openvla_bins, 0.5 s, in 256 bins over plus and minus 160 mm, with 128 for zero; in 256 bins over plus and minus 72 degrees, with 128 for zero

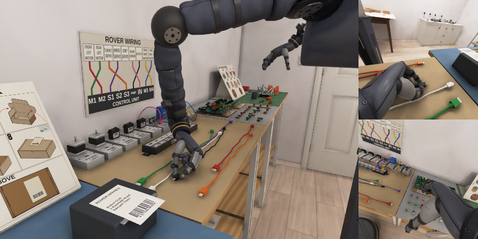R 491 -265 1220, -21 98 -4, -84 -16 53, 96, tips 15 -12 123, 21 106 124, 4 106 125, -13 107 122, -28 104 102. L 0 153 679, -38 83 -40, -85 -15 50, 2, tips 15 -34 124, 16 -58 125, 7 -44 66, -10 -41 59, -21 -41 53. Base. Camera 335, 2 -97 -25

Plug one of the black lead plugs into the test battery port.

128 128 128 128 128 128 255 128 128 128 128 128 128 128 128 128 128 128 128 128 128 128 128 101 121 128 128 128 0 128 128 128 128 128 128 128 128 128 128 128 128 128 128 128 128 128 128
